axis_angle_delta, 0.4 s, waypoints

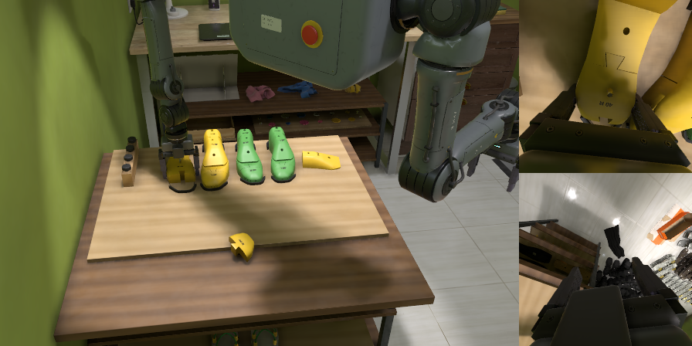R 425 -276 162, 0 0 -100, 0 -100 0, 94. L 10 510 32, 0 0 -100, 79 -61 0, 91. Base. Camera -768 -568 892, 61 57 -55, 68 -73 -1

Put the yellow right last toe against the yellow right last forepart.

right position: 0.0 0.0 -0.1
left position: 0.0 0.0 1.0; rotation: -0.10 -0.70 -0.71 0.1; gripper: 9.4
base: 0.0 0.0 0.0
